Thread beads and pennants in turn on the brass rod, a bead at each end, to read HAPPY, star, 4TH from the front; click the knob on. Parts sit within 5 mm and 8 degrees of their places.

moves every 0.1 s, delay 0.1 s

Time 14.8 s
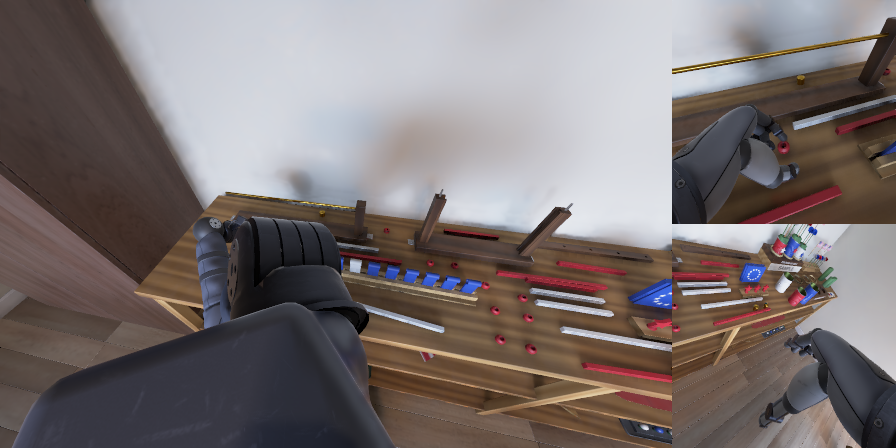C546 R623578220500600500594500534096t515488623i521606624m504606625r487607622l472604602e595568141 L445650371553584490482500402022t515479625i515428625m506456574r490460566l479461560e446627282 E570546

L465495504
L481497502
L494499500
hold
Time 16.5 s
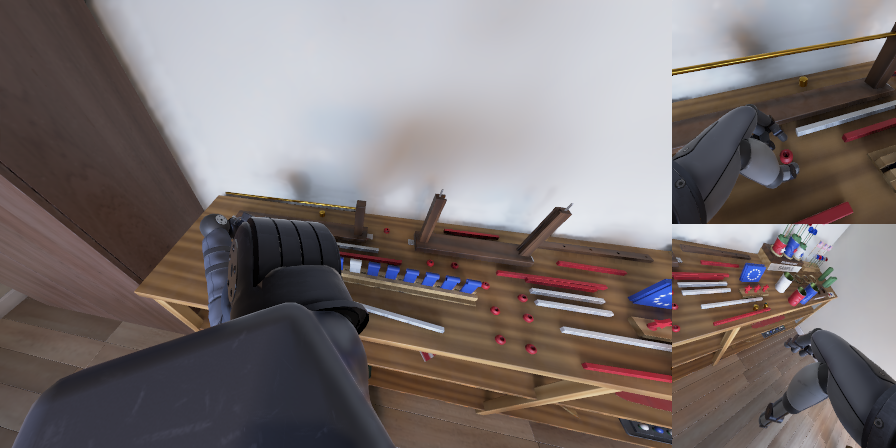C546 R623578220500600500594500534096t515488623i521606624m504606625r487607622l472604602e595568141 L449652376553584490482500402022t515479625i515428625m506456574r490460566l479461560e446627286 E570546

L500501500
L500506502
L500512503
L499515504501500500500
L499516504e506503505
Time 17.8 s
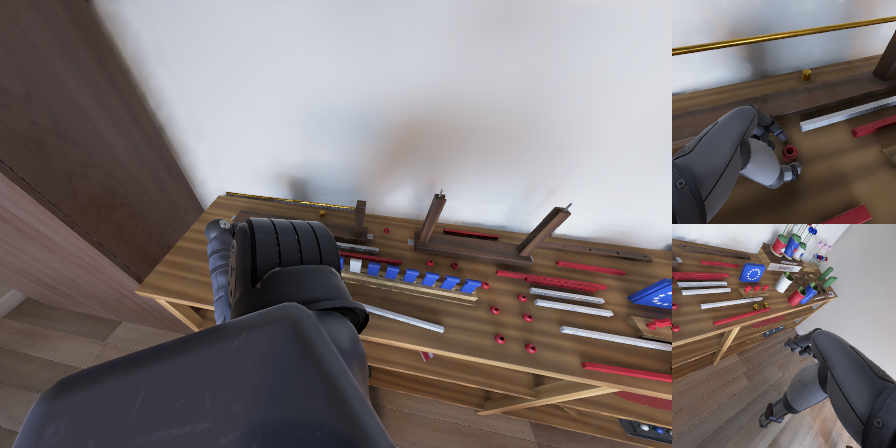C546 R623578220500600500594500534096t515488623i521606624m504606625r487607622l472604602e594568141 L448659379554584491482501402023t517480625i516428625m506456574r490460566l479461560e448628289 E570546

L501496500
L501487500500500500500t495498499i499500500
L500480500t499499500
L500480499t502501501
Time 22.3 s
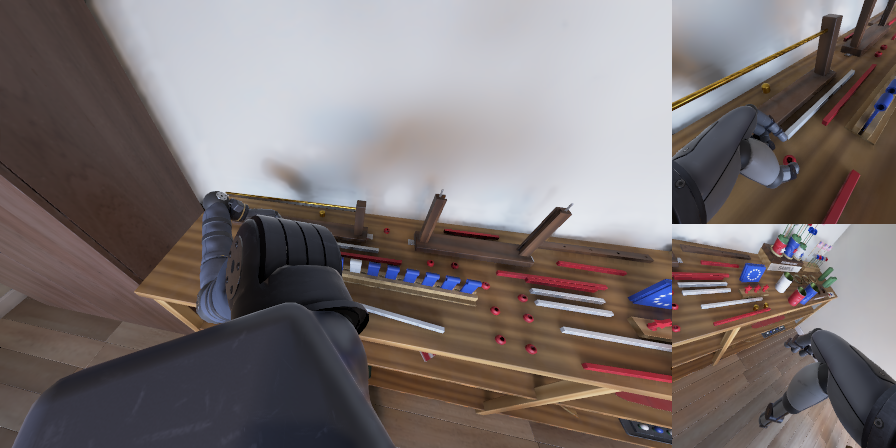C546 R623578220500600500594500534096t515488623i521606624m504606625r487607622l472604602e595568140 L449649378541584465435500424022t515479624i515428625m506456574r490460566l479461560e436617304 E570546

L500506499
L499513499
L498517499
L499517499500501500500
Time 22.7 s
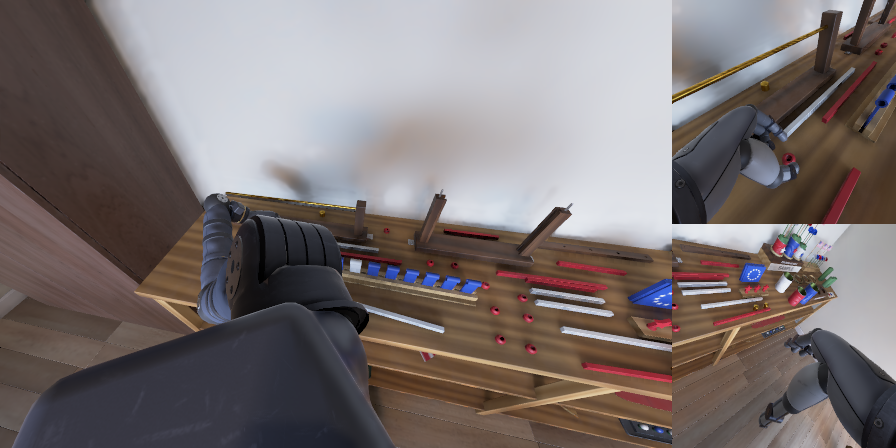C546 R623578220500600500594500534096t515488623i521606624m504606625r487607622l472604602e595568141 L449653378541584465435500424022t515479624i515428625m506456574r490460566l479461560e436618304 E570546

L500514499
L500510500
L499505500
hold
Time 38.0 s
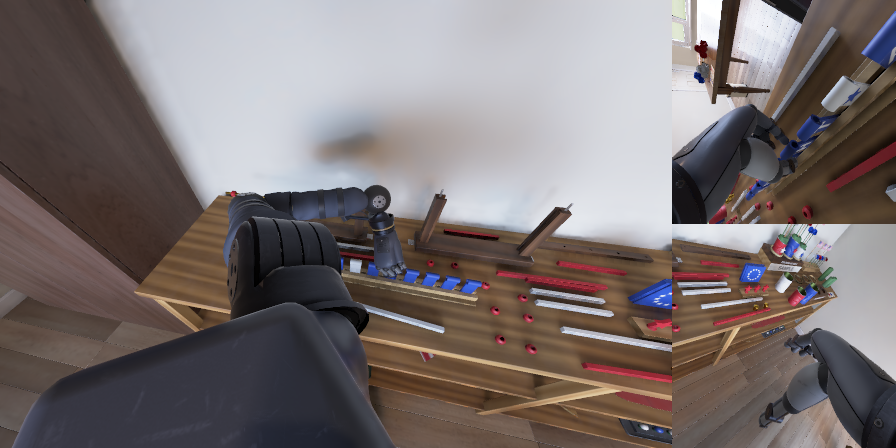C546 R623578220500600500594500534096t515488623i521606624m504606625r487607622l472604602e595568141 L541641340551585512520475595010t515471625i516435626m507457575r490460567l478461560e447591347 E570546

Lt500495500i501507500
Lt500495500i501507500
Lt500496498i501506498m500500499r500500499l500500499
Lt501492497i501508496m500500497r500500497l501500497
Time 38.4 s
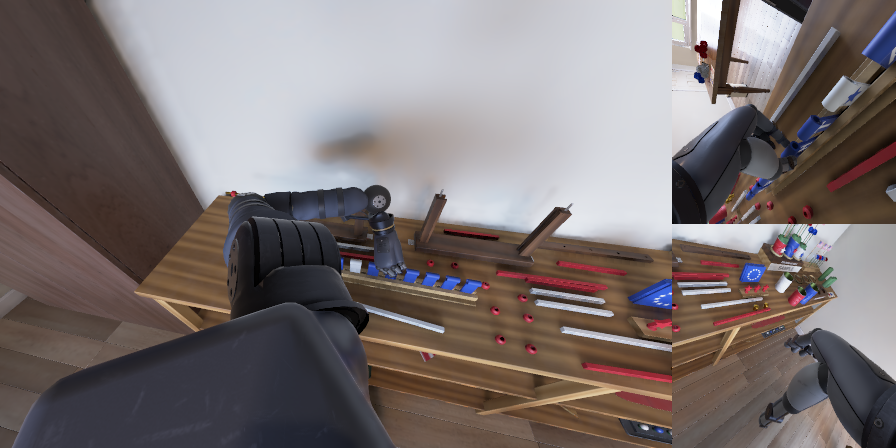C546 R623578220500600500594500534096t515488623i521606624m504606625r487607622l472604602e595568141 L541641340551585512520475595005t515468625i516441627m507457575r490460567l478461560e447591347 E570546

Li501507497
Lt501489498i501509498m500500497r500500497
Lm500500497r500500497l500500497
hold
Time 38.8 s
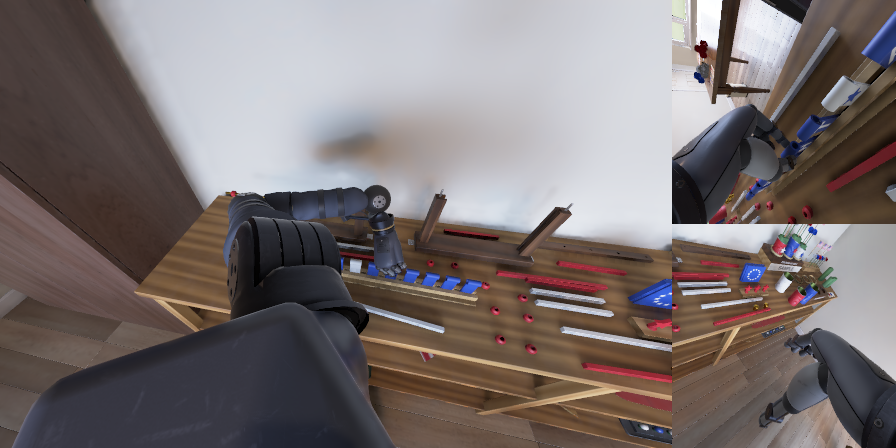C546 R623578220500600500594500534096t515488623i521606624m504606625r487607622l472604602e595568141 L541641340551585512520474595004t515468625i516441626m507457571r490460563l479461557e447591347 E570546

Li502510497m500500497r500500497
Lm500500497l500499498
L500498500t501491497i501509497m500500497r500499498
L500495500t501492498i501507498m500499498
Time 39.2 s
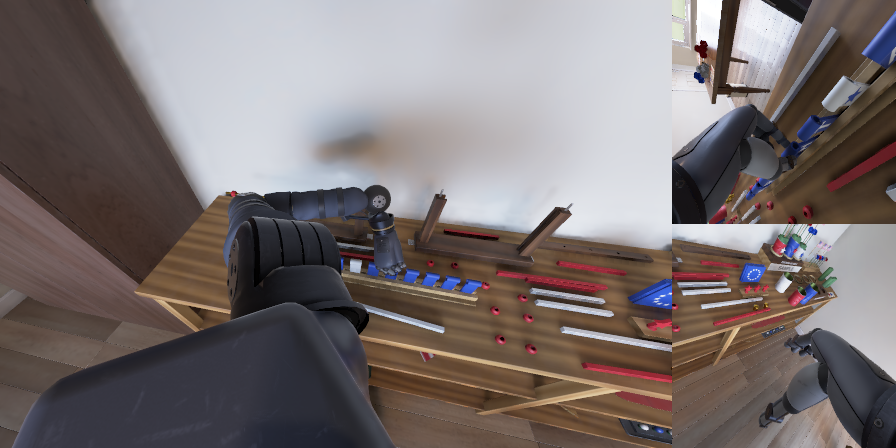C546 R623578220500600500594500534096t515488623i521606624m504606625r487607622l472604602e595568141 L541641340551585512520474595004t515468625i516442626m507456568r490460560l479460554e447591347 E570546

L500491500
L500489500m500500501r500499501l500500501
L499483501500499500500i500503499
L498477502500496500500t500499500
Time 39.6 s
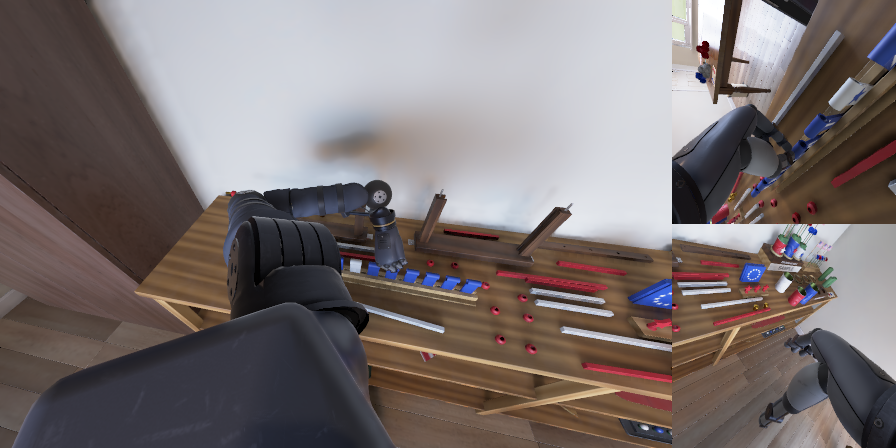C546 R623578220500600500594500534096t515488623i521606624m504606625r487607622l472604602e594568141 L540635340551585513520474595000t516461623i517448625m507456567r490459560l478460554e447590348 E570546

L495473504500493500500t499500501i499500501m499500507r500501506l500501505
L496482503500495500500t499498501i500501501
Lt499497500
L500500501t500498500m500500502
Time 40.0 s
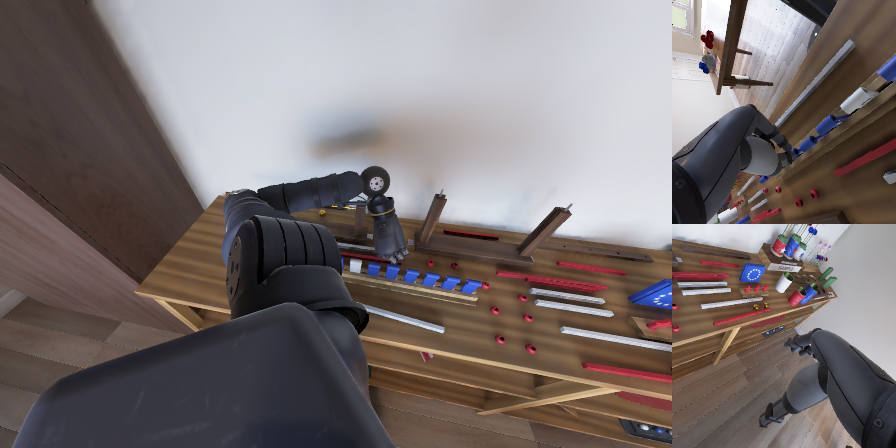C546 R623578220500600500594500534096t515488623i521606624m504606625r487607622l472604602e595568141 L539628342550585516513474596000t515461625i516447626m506456573r490460565l478461559e446589347 E570546

Lt501494498i501507498m500500499r500500499l501500500
Lt501493498i502509497m501500497r500500497l501500497
Lr500500498l501500498
L501501499500501500500t501497499i501504499
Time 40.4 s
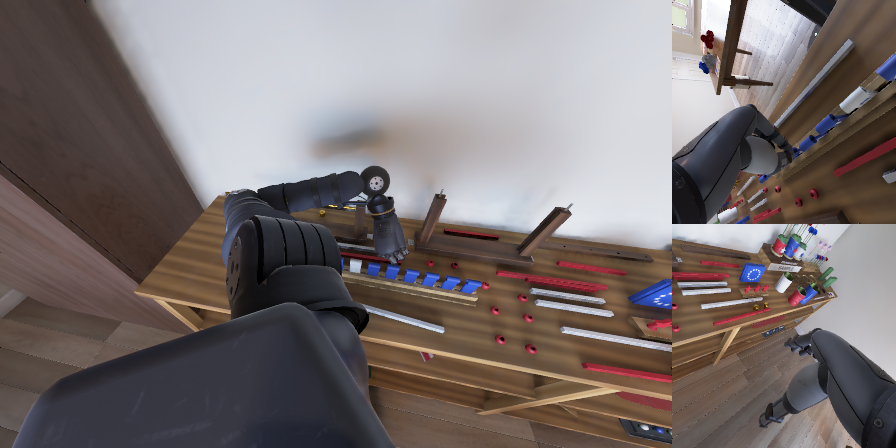C546 R623578220500600500594500534096t515488623i521606624m504606625r487607622l472604602e594568141 L539628342550585516513475596000t515460624i517449625m506456572r491460564l479461558e445589347 E570546

L502504499500502500500t500506500i498492501m500500501r500500501l500500501
L502506499500503500500t500516500i498482500m500500503r500500502l500500502
L502506499500503500500t500516500i498480500
L502507499500503500500t500512500i499486499l500500502
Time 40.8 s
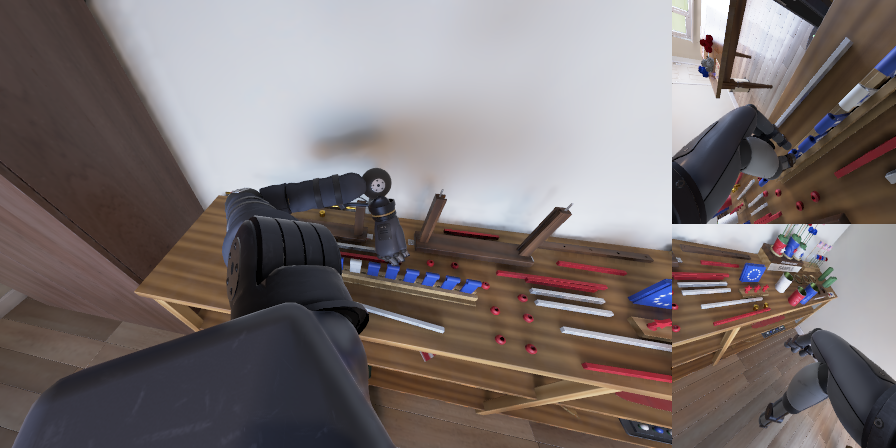C546 R623578220500600500594500534096t515488623i521606624m504606625r487607622l472604602e594568141 L540630341550585514517475595011t515472625i516436626m507456574r491460565l479461559e446589348 E570546

L502508499501503500500l500500501
L502506499501503500500
hold
hold
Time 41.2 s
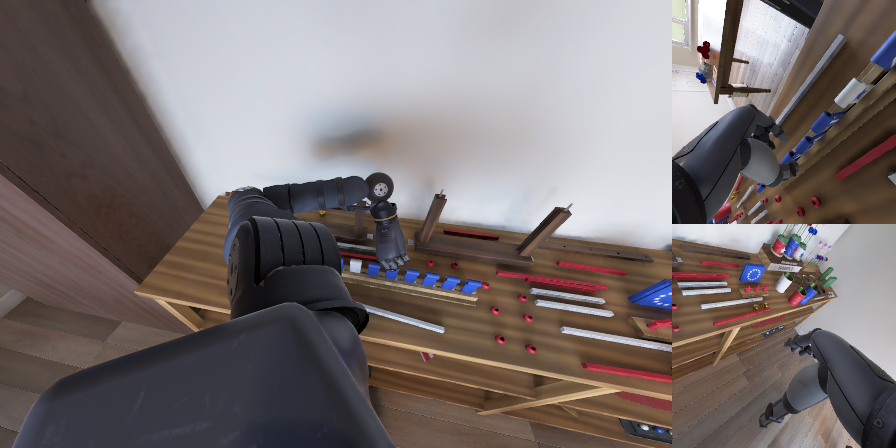C546 R623578220500600500594500534096t515488623i521606624m504606625r487607622l472604602e594568141 L541632341551585513521474594019t515477624i515430626m507456574r491460566l479461560e448588349 E570546

hold
L500506500
L500512500
L500515500
L500516499499500500500
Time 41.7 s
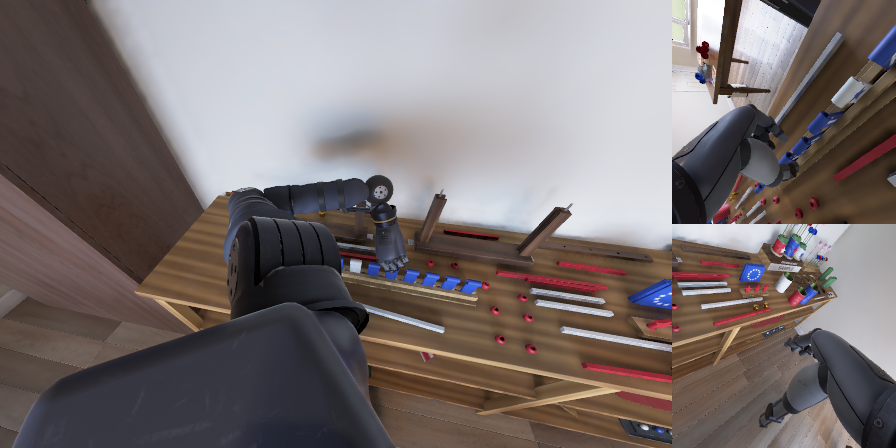C546 R623578220500600500594500534096t515488623i521606624m504606625r487607622l472604602e595568141 L541636341551585513521474594019t515477624i515430626m507456574r491460566l479461560e448590348 E570546

L500513499
L500509500
L500505500
hold
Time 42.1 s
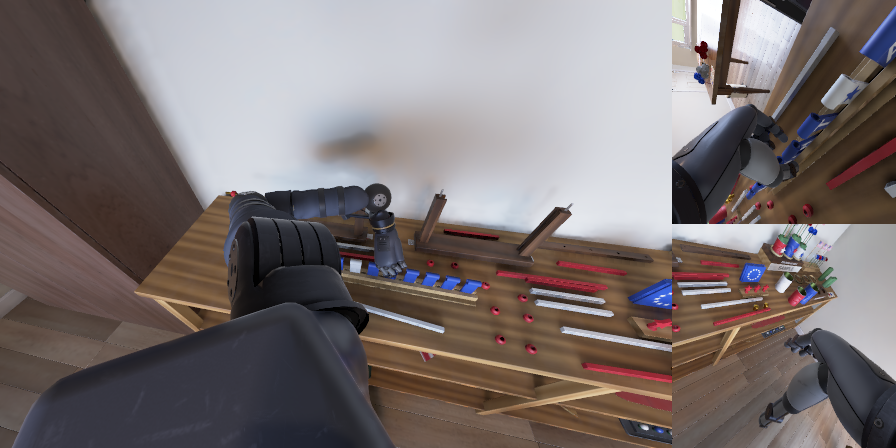C546 R623578220500600500594500534096t515488623i521606624m504606625r487607622l472604602e595568141 L541641341551585512521475594019t515477624i515430626m507456574r491460566l479461560e448591347 E570546

hold
Lt500495500i500506500
Lt500494500i500507500
Li500507500
Lt500495500i501507500
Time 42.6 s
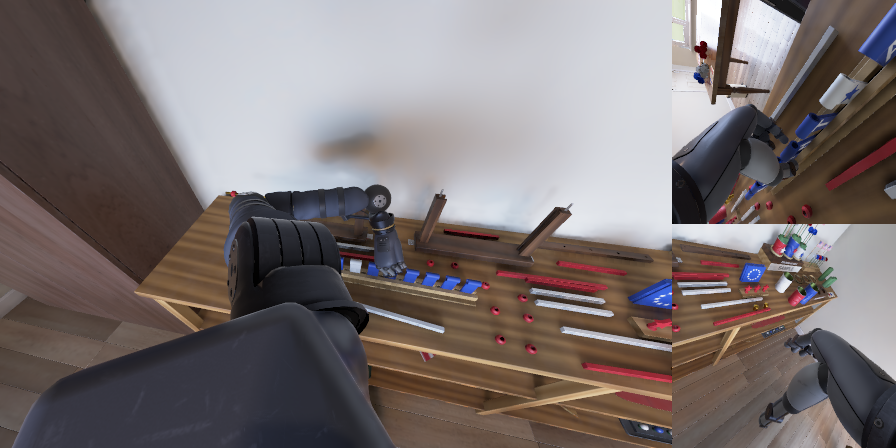C546 R623578220500600500594500534096t515488623i521606624m504606625r487607622l472604602e595568141 L541641341551585512521475594012t515473624i515435626m507456574r491460566l479461560e448591347 E570546

Lt500496500i501507500
Lt500496500i501507500
Lt500495500i500502499
Lt500497499i500506498
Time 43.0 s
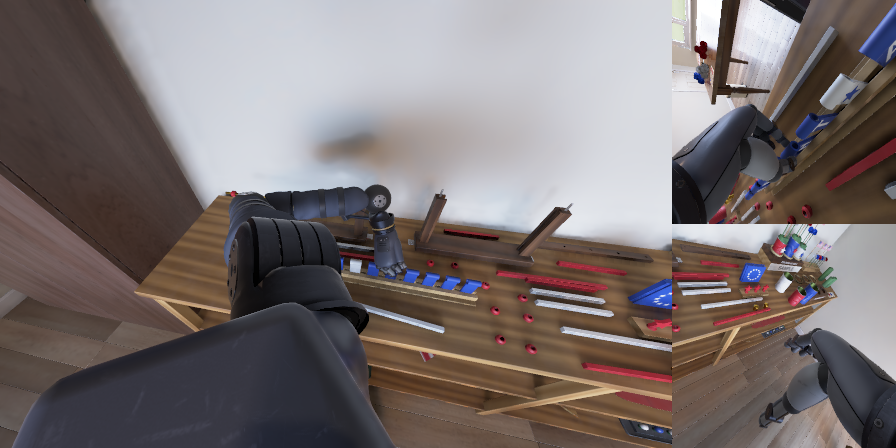C546 R623578220500600500594500534096t515488623i521606624m504606625r487607622l472604602e595568141 L541641341551585512521475594006t515469625i516441627m507456574r491460566l479461560e448591347 E570546

Lt500493498i501509497m500500497r499500498l500500498
Lr500500497
Li502510497m500500497l501500497
Lt501493498m500500497r500500497
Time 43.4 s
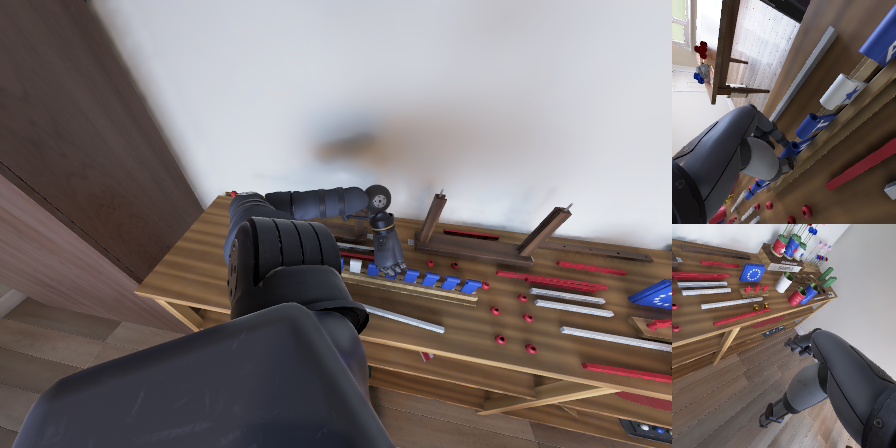C546 R623578220500600500594500534096t515488623i521606624m504606625r487607622l472604602e595568141 L541641341551585512521475594005t515468624i516441626m507456572r490460564l479461558e448591347 E570546

Lm500500497r500500497l501499498
Lm500500497l500500498
hold
Lm500500497r500499498l500500498
L500497500
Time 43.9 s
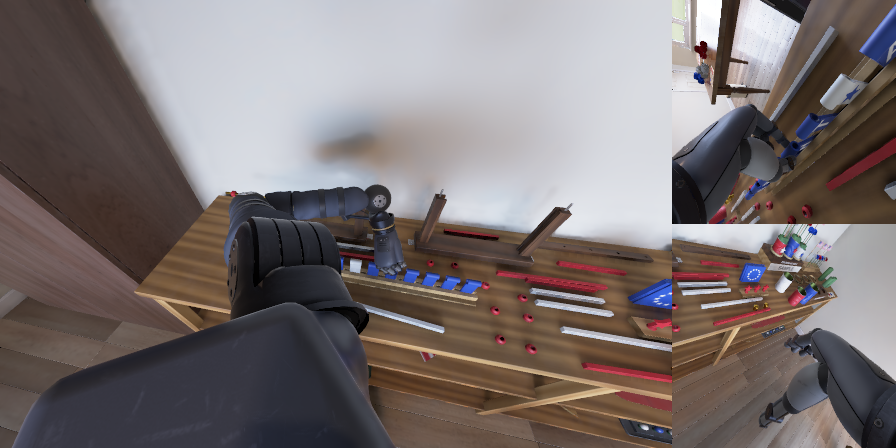C546 R623578220500600500594500534096t515488623i521606624m504606625r487607622l472604602e595568141 L541641341551585512521475594005t515468624i516441626m507456568r490460560l479461555e448591347 E570546

L500493500
L499488500t501495499i501507498r499499499l500499499
L499484500500499500500t501496499i500506498r499499500l500499500
L499478501500497500500m500500501
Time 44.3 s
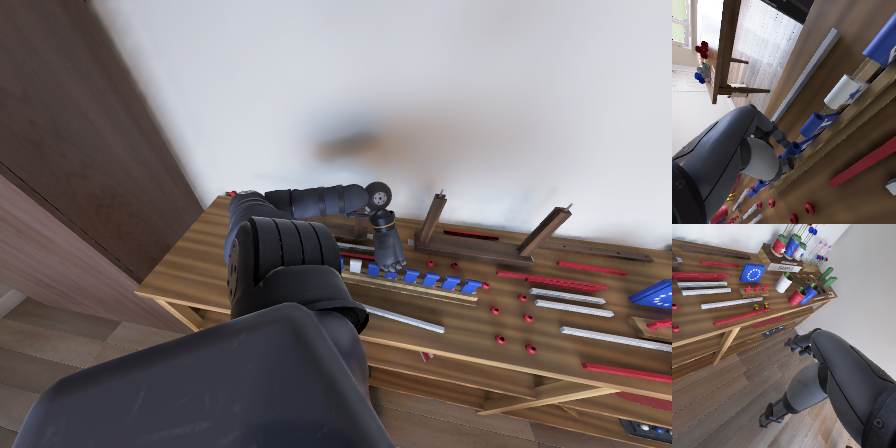C546 R623578220500600500594500534096t515488623i521606624m504606625r487607622l472604602e594568141 L541638341551585512521474594004t515468624i516442626m507456566r490459559l479460553e448590348 E570546

L497471503500495500500t501495499r500500501l500500501
L493468506500492499500i501505499m500500502
L490468509499487499500
L485471512499481499500
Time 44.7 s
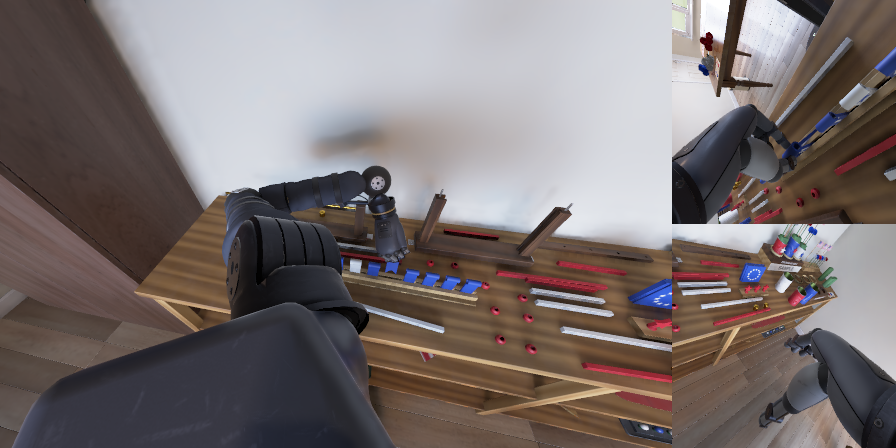C546 R623578220500600500594500534096t515488623i521606624m504606625r487607622l472604602e594568141 L538624343550585517510474596005t515469624i516443626m507456567r490458560l478460554e444590346 E570546

L479476515499477499500
L472484518498474499500t501494498i501506498
L467490521498471499500t501493498i501507498m500500499
L462496522498470500500t501492498i501508498r500500499
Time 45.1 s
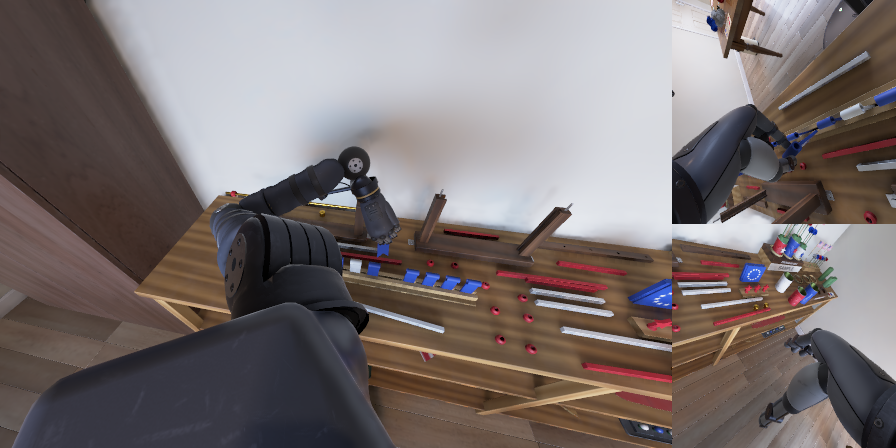C546 R623578220500600500594500534096t515488623i521606624m504606625r487607622l472604602e594568141 L528615351542585532474477594004t515468624i516443626m507456568r490459560l478460554e435597334 E570546

L457500522499471501500m500500498l501500499
L452502522499471501500
L449502522498471502500t500493498r500499499
L445503521498472503500
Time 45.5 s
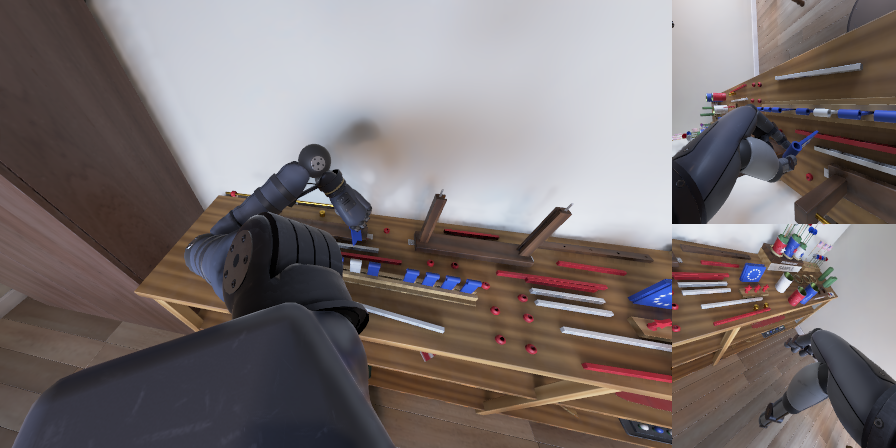C546 R623578220500600500594500534096t515488623i521606624m504606625r487607622l472604602e594568141 L510615360527586544440479577004t516468624i516443626m507456566r490459559l479460553e428602320 E570546

L443503520499474503500
L442502519499474503500
L441502518499474503500
L440503517499475503500
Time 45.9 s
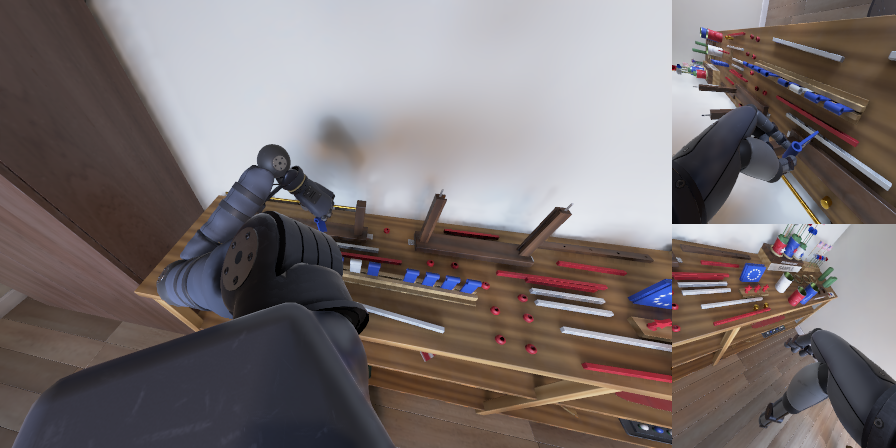C546 R623578220500600500594500534096t515488623i521606624m504606625r487607622l472604602e595568141 L481616371501588548412478542004t515468624i516443626m507456566r490458558l479460553e421603303 E570546

L440503515499475503500
L440502515498474504500
L441501515498474503500
L441501516499473503500e500502495
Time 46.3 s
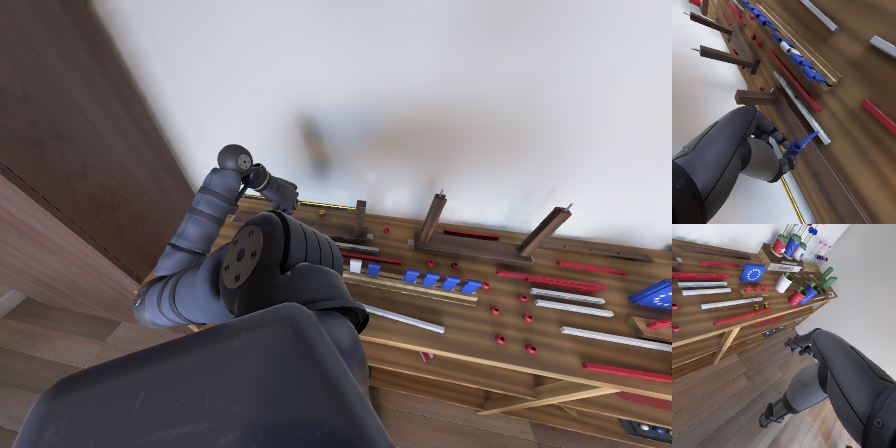C546 R623578220500600500594500534096t515488623i521606624m504606625r487607622l472604602e595568141 L453617378479589541403475505004t515468624i516443626m507456566r490458558l479460553e417601295 E570546

L442501518499472503500e504505502
L444501520499471503500e501500507
L446500523500471503500
L448500527501471503500
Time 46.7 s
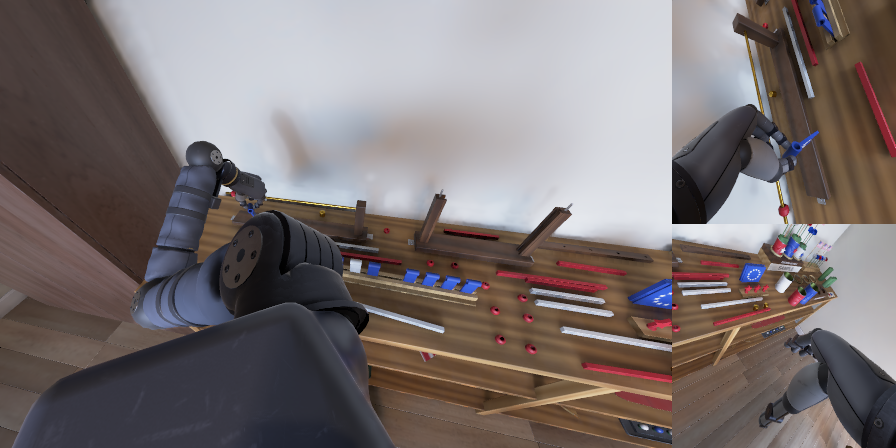C546 R623578220500600500594500534096t515488623i521606624m504606625r487607622l472604602e595568141 L429617384463588529409472470004t515468624i516443626m507456566r490458558l479460553e418601297 E570546

L451500530502470503500
L455501533502470503500
L459502536502470503500
L465505538503471503500
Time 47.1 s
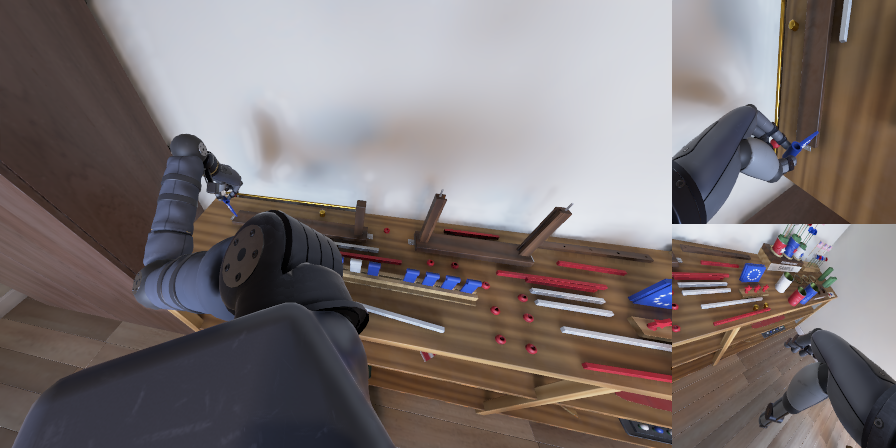C546 R623578220500600500594500534096t515488623i521606624m504606625r487607622l472604602e595568141 L404618397451587507437470428004t515468624i516443626m507456566r490458558l479460553e417595309 E570546

L471509537504473503500
L478512532504477502500
L484513527503481502500
L491514520503486502500
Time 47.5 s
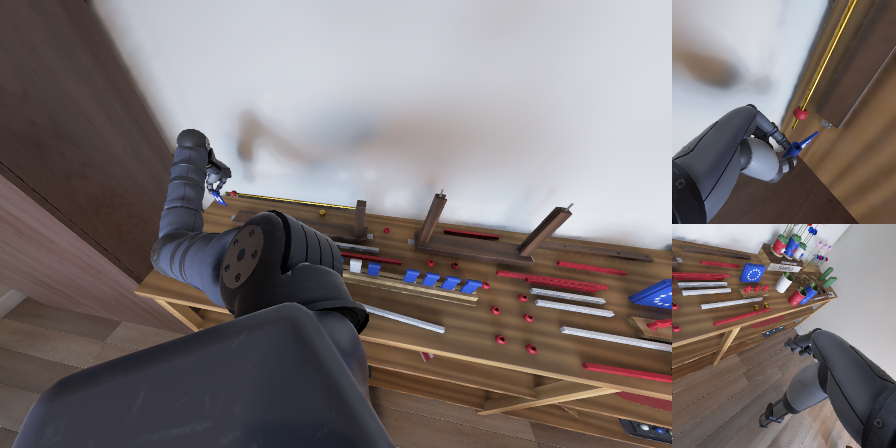C546 R623578220500600500594500534096t515488623i521606624m504606625r487607622l472604602e595568140 L391622411449586490471472409004t515468624i516443626m507456566r490458558l479460553e422592321 E570546

L497513515502491501500
L501508508501496501500
L502502503501499501500t502495499i501506498
Lt501495499m500500501r500501501l500500501
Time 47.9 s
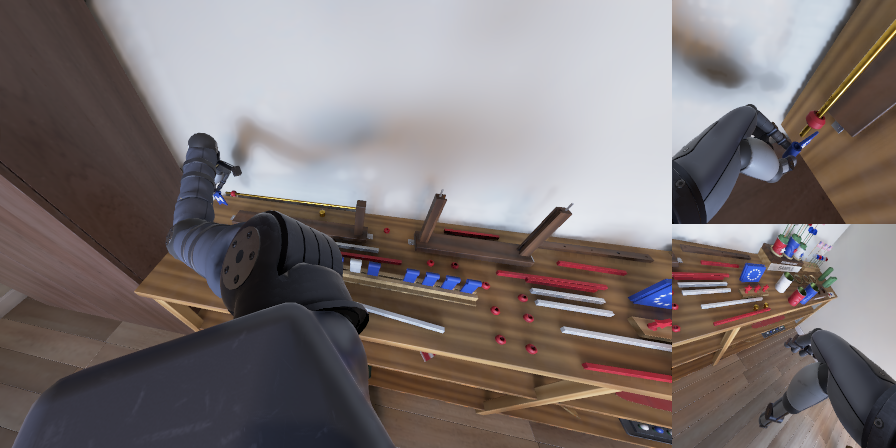C546 R623578220500600500594500534096t515488623i521606624m504606625r487607622l472604602e595568140 L389627416450585485483473405004t515468624i516443626m507456566r490458558l479460553e424592325 E570546

Li501505498
Lr500501502
L505499501500501500500
L509498502501501500500
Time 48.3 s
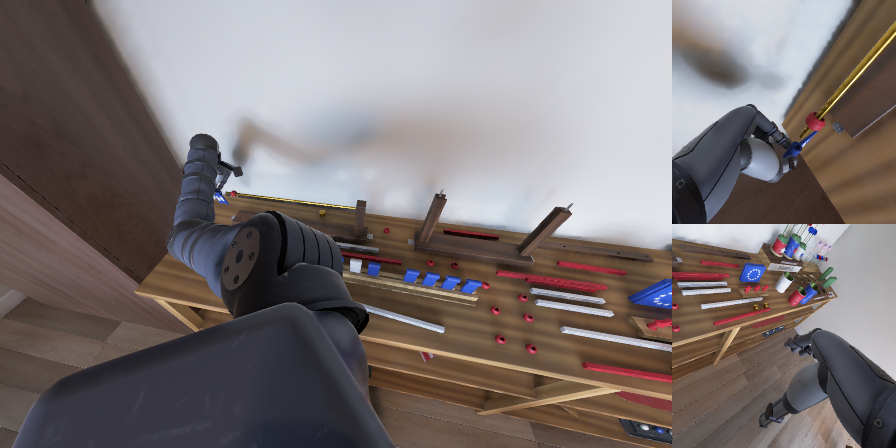C546 R623578220500600500594500534096t515488623i521606624m504606625r487607622l472604602e595568141 L389627416450585486483474405005t516469624i516443626m507456567r490459560l478460554e424592325 E570546

L511498500
L511499498
L510500498
L510500498
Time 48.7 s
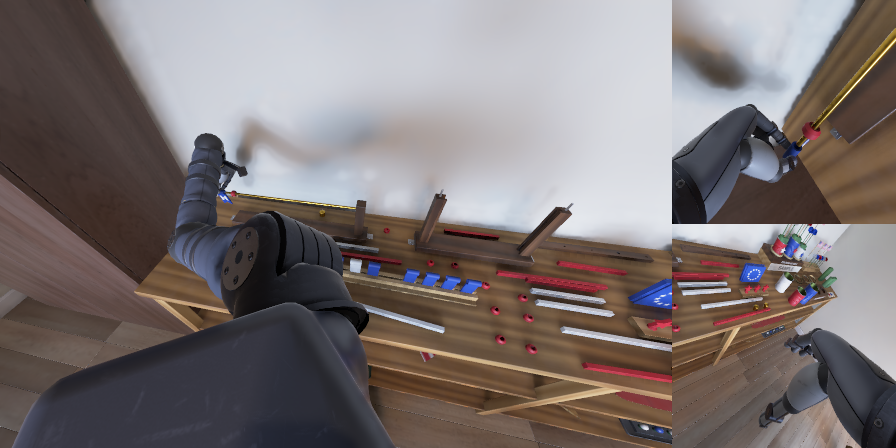C546 R623578220500600500594500534096t515488623i521606624m504606625r487607622l472604602e595568141 L394626416449585487482475405005t516469624i516443626m507456567r490459560l478460554e424594324 E570546

L515500497
L520500497
L524500496
L525500495
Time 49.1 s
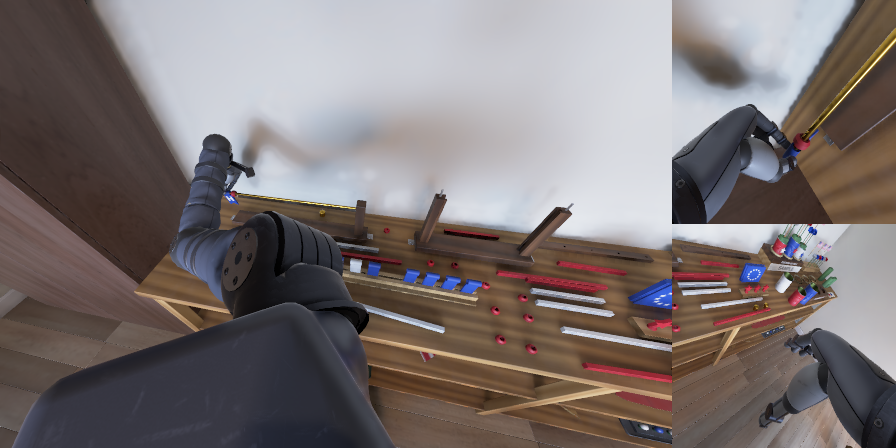C546 R623578220500600500594500534096t515488623i521606624m504606625r487607622l472604602e595568141 L402626415449585487482475405005t515469625i516443626m507456567r490459560l478460554e425597322 E570546

L520500496
L514500498
L507500499
hold
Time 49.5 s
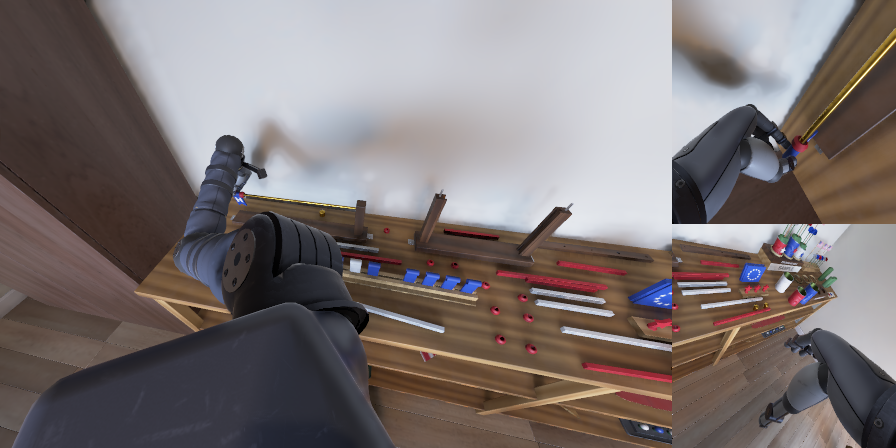C546 R623578220500600500594500534096t515488623i521606624m504606625r487607622l472604602e595568141 L410626413449585487482475405005t515469625i516443626m507456567r490459560l478460554e426599321 E570546

hold
Lt501495499i500504499m500500501
Lt500498500i500501500
L500499500t500501500i500499500m500500499
L501497500t500502500i500498500m500500499
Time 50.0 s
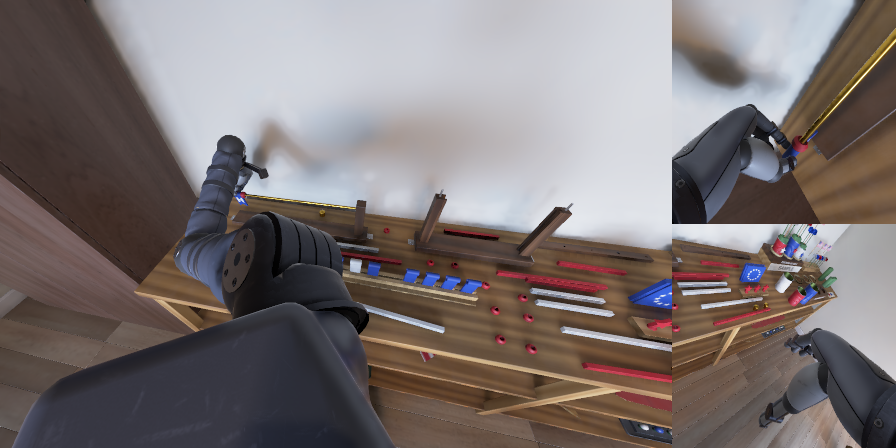C546 R623578220500600500594500534096t515488623i521606624m504606625r487607622l472604602e595568141 L410626413449585487482475405005t515469625i516443626m507456568r490459560l478460554e426599321 E570546

L506493500500499499500t500504500i500497500
L512488500501498498500t500505500i499495500m500500501
L520484498503496497500t500511500i499486500m500500502r500500502l500500502
L526482496504493495500t500507500l500500503
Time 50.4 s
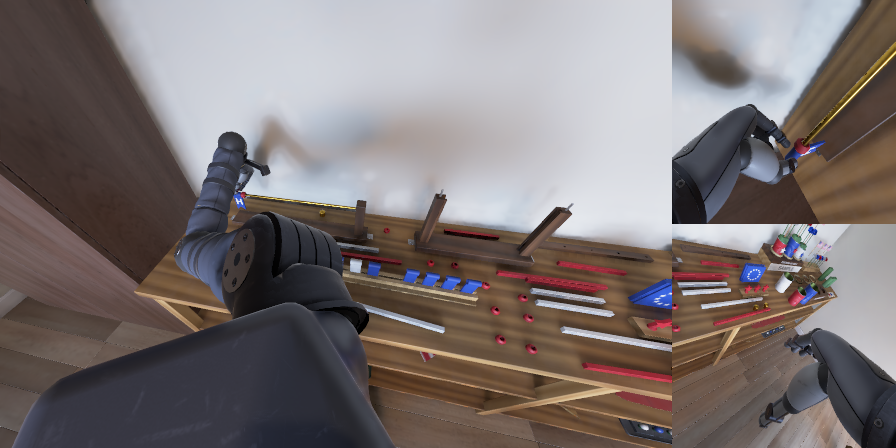C546 R623578220500600500594500534096t515488623i521606624m504606625r487607622l472604602e595568141 L414622413452587487483476404012t515474625i516438626m507456567r490459560l478460554e427599322 E570546

L535480495504491493500t500504499i500491499m499500502
L543479494505490492500m499500502r500500502
L550481491507489491500t500499500m499501505r500500502l500500502
L555483489508488490500
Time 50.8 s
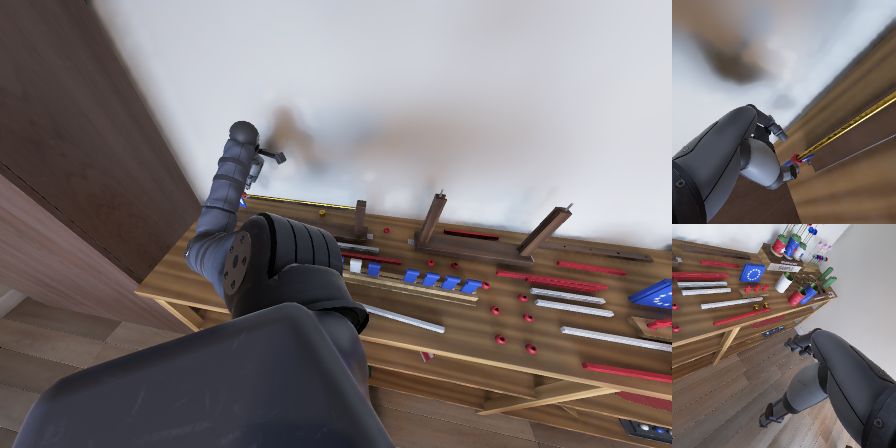C546 R623578220500600500594500534096t515488623i521606624m504606625r487607622l472604602e595568141 L431613410463592488495486401023t515479624i515428625m506456570r490459563l478460557e432603324 E570546

L558488487508487489500m500500502r500500502
L559492486509488488500m500500502l501501501
L560497486509489487500
L561500485509490487500m500500501r500501501
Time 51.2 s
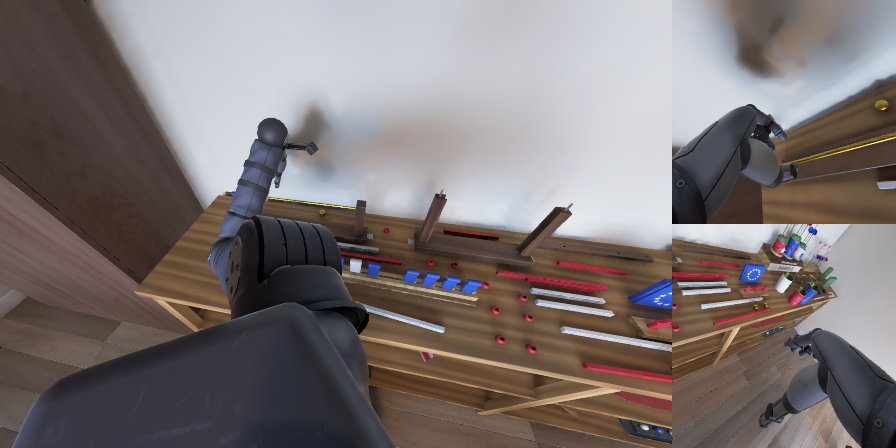C546 R623578220500600500594500534096t515488623i521606624m504606625r487607622l472604602e595568141 L454609405479598495510498401022t515479625i515427625m506457573r490459565l478460559e439608326 E570546

L561502484509491487500
L560503484509492487500
L560505483509492488500e525516494
L561505483509493488500e525515494
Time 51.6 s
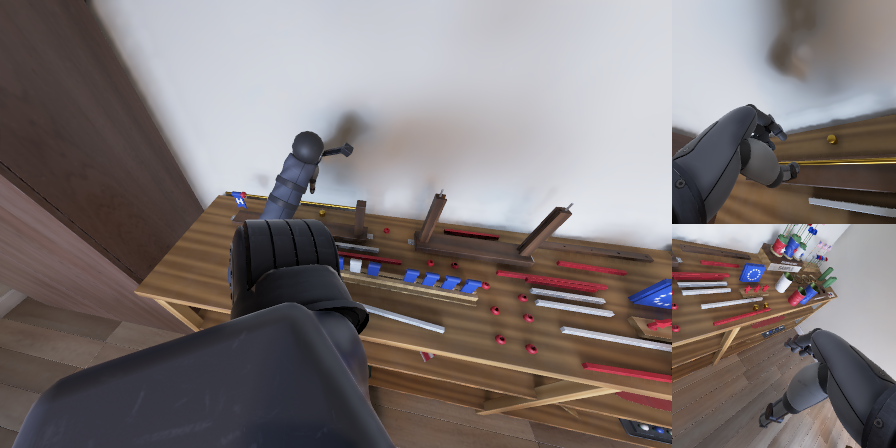C546 R623578220500600500594500534096t515488623i521606624m504606625r487607622l472604602e595568141 L482610399498600508525508403022t515479625i515427625m506457574r490460566l479461559e451617324 E570546

L560505484509494488500e528515494
L560506484509494487500e531515493
L560508486508492486500e535514493
L559510489507490486500e538513492
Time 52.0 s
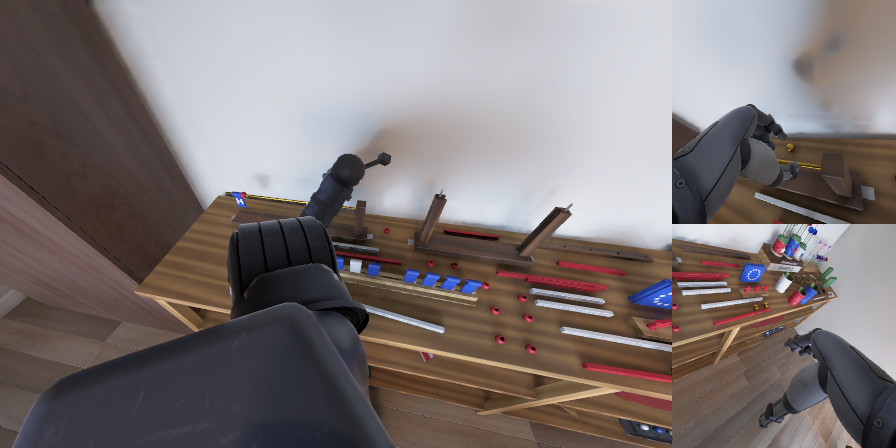C546 R623578220500600500594500534096t515488623i521606624m504606625r487607622l472604602e595568141 L510612392515596523537516409022t515479625i515427625m506457574r490460566l479461559e463624322 E570546

L555516493505489486500e539512489
L550522497503488486500e538511484
L542530500502487487500e534510481
L534537503501486489500e528508480
